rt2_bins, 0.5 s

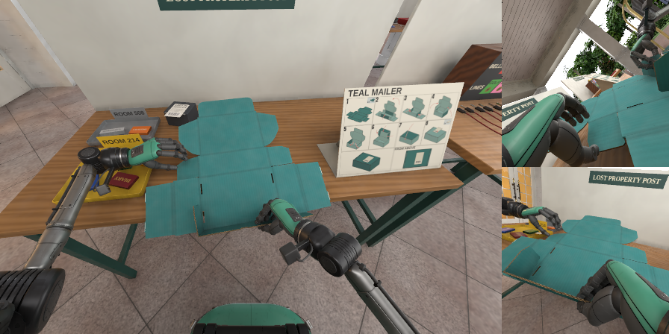R 370 -23 814, 15 56 -81, 94 18 30, 0, tips 13 33 123, 20 43 123, 3 48 124, -12 49 119, -27 49 108. L 553 242 865, 33 -65 -69, -7 71 -70, 48, tips 14 -13 124, 21 -76 125, 4 -76 125, -12 -76 122, -28 -77 109. Base. Head 0 39. Camera 146 0 1280, 68 0 -73, 0 -100 0

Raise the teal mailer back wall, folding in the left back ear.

0 128 128 128 128 128 128 255 129 128 128 128 129 129 128 128 128 128 128 128 127 128 128 124 118 122 138 136 128 178 128 129 128 128 133 128 128 134 128 128 134 128 128 135 128 128 128 128 128 128
